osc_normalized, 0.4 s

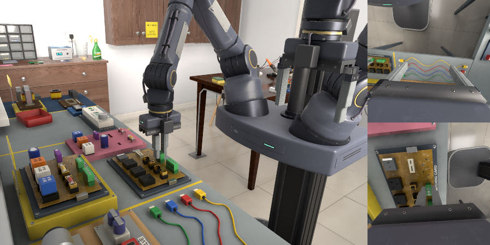R 460 -107 44, 0 0 -100, -100 2 0, 14. L 361 256 265, 0 0 -100, 0 100 0, 110. Base. Camera 855 522 414, -57 -75 -35, -80 60 3

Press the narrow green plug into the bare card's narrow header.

[0.000, 0.000, 0.000, -0.001, 0.005, 0.000, 0.57, -0.003, 0.001, 0.001, 0.000, 0.000, 0.000, -1.00, 0.000, 0.000, 0.000]
